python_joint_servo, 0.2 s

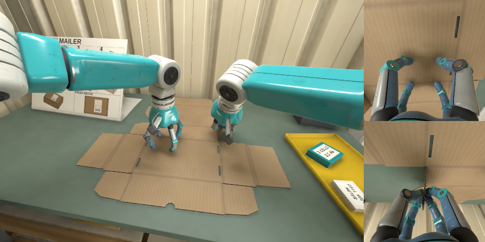R joints 55 6 -56 50 24 -60 10, 614 -52 54, 53 1 -85, 58 73 37, 1, tips 0 -7 122, 9 0 122, 0 8 123, -8 0 123. L joints 59 11 -59 41 57 -76 -10, 544 119 22, 0 2 -100, -67 74 1, 67, tips 0 39 123, 38 0 124, 0 -41 124, -39 0 123. Torso joints 600. Base. Head 8 34. Camera 164 12 362, 82 12 -56, 14 -99 0
right.servo_j([0.968, 0.112, -0.976, 0.874, 0.421, -1.051, 0.171])
right.gripper.move(0.001)
right.move_thumb(0.000, -0.007, 0.122)
right.move_index(0.009, 0.000, 0.122)
right.move_middle(0.000, 0.008, 0.123)
right.move_ring(-0.008, 0.000, 0.123)
left.servo_j([1.036, 0.186, -1.023, 0.717, 0.998, -1.335, -0.169])
left.gripper.move(0.067)
left.move_thumb(0.000, 0.039, 0.123)
left.move_index(0.038, 0.000, 0.124)
left.move_middle(0.000, -0.041, 0.124)
left.move_ring(-0.039, 0.000, 0.123)
torso.move(0.600)
base.move(0.000, 0.000, 0.000)
head.move(0.140, 0.598)

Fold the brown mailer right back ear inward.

right.servo_j([0.969, 0.109, -0.977, 0.867, 0.421, -1.049, 0.170])
right.gripper.move(0.000)
right.move_thumb(0.000, 0.007, 0.113)
right.move_index(-0.011, 0.000, 0.108)
right.move_middle(0.000, -0.013, 0.108)
right.move_ring(0.013, 0.000, 0.108)
left.servo_j([1.039, 0.209, -1.019, 0.768, 0.996, -1.364, -0.145])
left.gripper.move(0.066)
left.move_index(0.039, 0.000, 0.123)
left.move_middle(0.000, -0.040, 0.123)
left.move_ring(-0.040, 0.000, 0.123)
head.move(0.142, 0.598)
